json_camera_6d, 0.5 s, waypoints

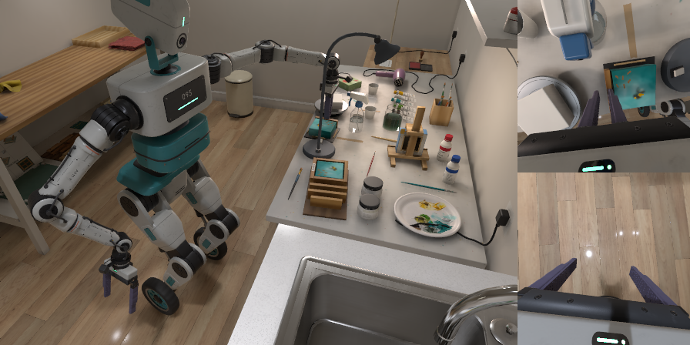R -530 490 1408, -15 93 34, -85 -30 43, 128. L 327 -274 1758, 2 81 59, -41 54 -73, 21. Base. Camera 1651, -2 -80 -60
{"right": {"position": [-0.530, 0.490, 1.408], "rotation": [-0.501, 0.221, -0.837, -0.852, -0.295, 0.433], "gripper": 0.128}, "left": {"position": [0.327, -0.274, 1.758], "rotation": [0.914, 0.220, -0.341, -0.405, 0.544, -0.735], "gripper": 0.021}, "base": [0.000, 0.000, 0.000]}

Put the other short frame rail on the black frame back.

{"right": {"position": [-0.530, 0.489, 1.407], "rotation": [-0.500, 0.218, -0.838, -0.852, -0.297, 0.431], "gripper": 0.128}, "left": {"position": [0.302, -0.289, 1.724], "rotation": [0.916, 0.204, -0.344, -0.397, 0.569, -0.720], "gripper": 0.021}, "base": [0.000, 0.000, 0.000]}
